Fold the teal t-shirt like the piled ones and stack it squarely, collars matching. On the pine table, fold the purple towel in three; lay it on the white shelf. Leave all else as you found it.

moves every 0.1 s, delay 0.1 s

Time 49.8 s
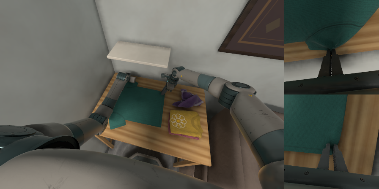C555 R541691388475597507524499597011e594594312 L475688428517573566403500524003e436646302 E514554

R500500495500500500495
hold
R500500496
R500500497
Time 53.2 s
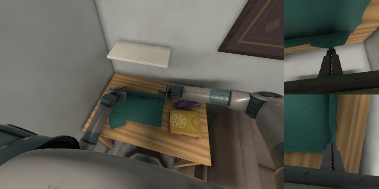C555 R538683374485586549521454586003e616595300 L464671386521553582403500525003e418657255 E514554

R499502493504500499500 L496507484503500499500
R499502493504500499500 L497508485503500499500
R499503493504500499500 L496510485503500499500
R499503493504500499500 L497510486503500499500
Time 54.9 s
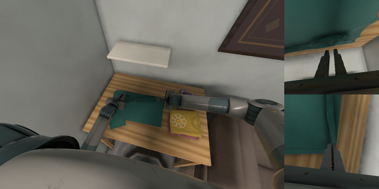C555 R537686370487581557520446582003e617600296 L461679377521549585403500525019e417656241 E514554

L498506494497500500505
L498507492497500500500
L497506490497500501500
L497506487497500501500
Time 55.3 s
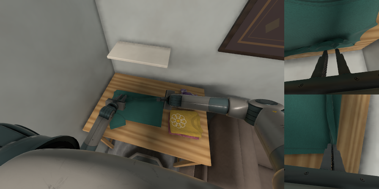C555 R537686370487581557520446582003e617600297 L461682375521552583403500525024e416656240 E514554

L496505485497500501500
L496505482497500501500
R500499499500500500510 L495505480497500501500
R500498496 L495504478
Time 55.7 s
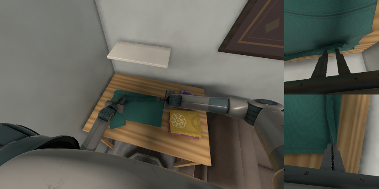C555 R537686370487581557520446582003e617600297 L459684370520556581403500525024e415655236 E514554

R499497494500500500513 L494503477497500500500
R499497491 L494502476497500500500
R498498491499500500504 L494500476497500501500
R499500491 L494500476497500501500
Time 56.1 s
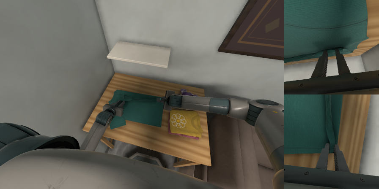C555 R537686368487582556520447582020e618600296 L457685362520558579403500525024e413654230 E514554

R498500490498500501500 L494499475497500501500
R498501489497500501500 L493500475497500501500
R497501488496500501500 L494499476
R497502487496500501500 L494497477497500501500
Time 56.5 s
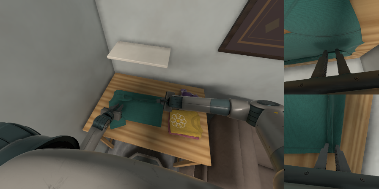C555 R536686364486583554521449584020e618601296 L455685354519561577403500525024e410652224 E514554

R497502486496500501500 L495494478497500501503
R497502485495500501500 L496489479496500501500
R496501485495500501503 L496484480496500501500
R496498485493500502500e501492504 L496480480496500501500
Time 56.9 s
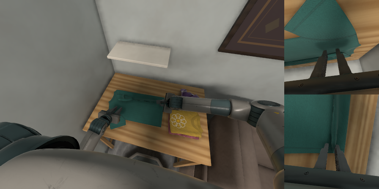C555 R536687361486585550521453586020e618601295 L454683348519564575403500525027e409650220 E514554

R496495484491500502503e502488506 L497478482496500501500
R497490484490500503500e503483508 L498484487
R497486483489500503500 L499491493
R497481483489500503500
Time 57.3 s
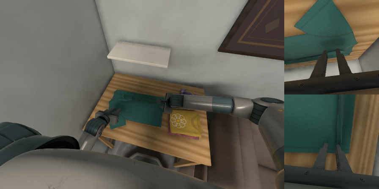C555 R534685355483590540523464591024e620596297 L453677343518567572403500525027e407649218 E514554

R497478483490500502500
R498483488493500502500
hold
hold
